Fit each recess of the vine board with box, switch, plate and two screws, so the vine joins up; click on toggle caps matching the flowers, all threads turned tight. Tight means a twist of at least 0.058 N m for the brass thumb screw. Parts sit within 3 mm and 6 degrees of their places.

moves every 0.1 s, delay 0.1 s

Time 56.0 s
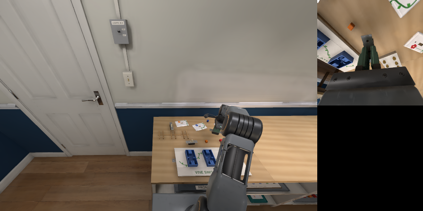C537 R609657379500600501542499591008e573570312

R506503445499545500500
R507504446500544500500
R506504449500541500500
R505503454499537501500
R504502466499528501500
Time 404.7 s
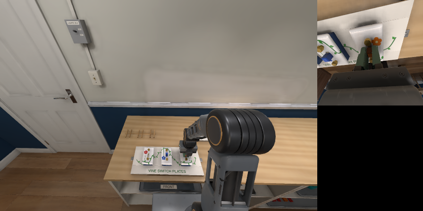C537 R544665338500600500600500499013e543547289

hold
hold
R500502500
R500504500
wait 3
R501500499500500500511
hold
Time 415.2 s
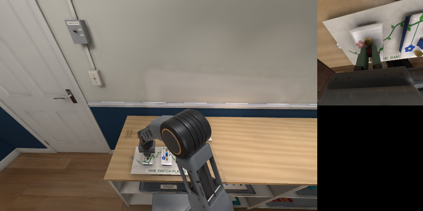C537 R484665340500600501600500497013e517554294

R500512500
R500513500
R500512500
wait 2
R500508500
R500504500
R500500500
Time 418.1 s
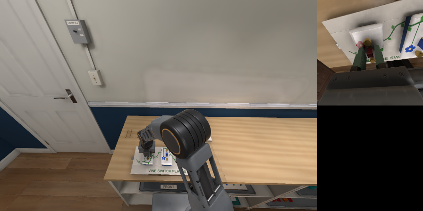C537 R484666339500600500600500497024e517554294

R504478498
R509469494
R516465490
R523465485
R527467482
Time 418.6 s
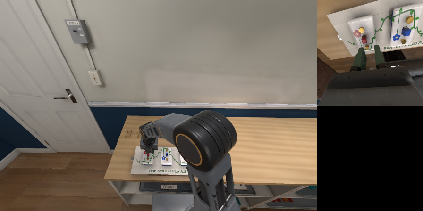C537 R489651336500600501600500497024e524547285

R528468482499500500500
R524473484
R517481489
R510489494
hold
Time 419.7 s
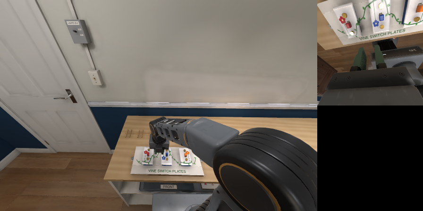C537 R502636327500600500600500497024e538541267

R500500500500500500540
R500500500500500500532
hold
hold
hold
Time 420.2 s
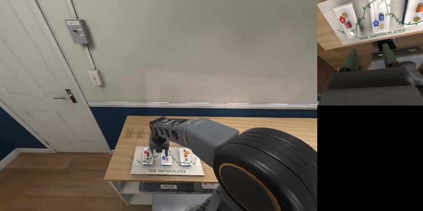C537 R502636327500600500600500497064e538541267

hold
hold
hold
hold
hold
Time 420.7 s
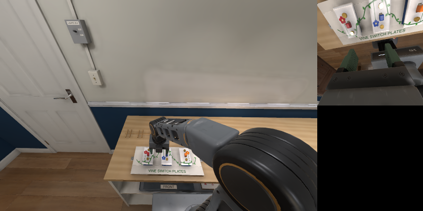C537 R502636327500600500600500497070e538541267

hold
hold
hold
hold
hold
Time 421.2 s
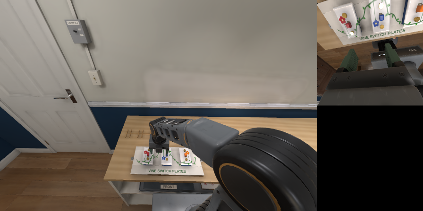C537 R502636327500600500600500497070e538541267

done
